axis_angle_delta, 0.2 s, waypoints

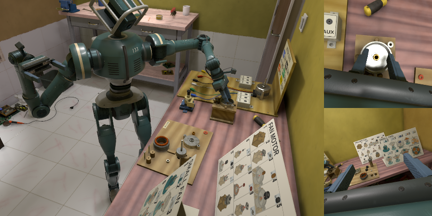R 282 -352 380, 85 53 -7, 53 -85 -2, 110. L 410 483 125, 45 30 -84, 58 -81 2, 42. Base. Camera 1212 -329 804, -73 37 -57, 44 90 3

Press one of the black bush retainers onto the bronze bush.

right position: 0.0 0.0 0.0
left position: 1.0 -1.6 2.4; rotation: 0.00 0.00 -1.00 2.5
